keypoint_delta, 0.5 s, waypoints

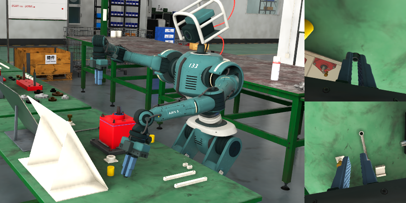R -253 411 2121, 0 100 -1, 56 -1 -83, 20. L -61 605 1425, -25 94 -24, 71 1 -70, 12. Base. Camera 654, 1 23 97, 100 -6 0

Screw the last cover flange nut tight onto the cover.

R500500500 L470394646487501514506502500 B500500500
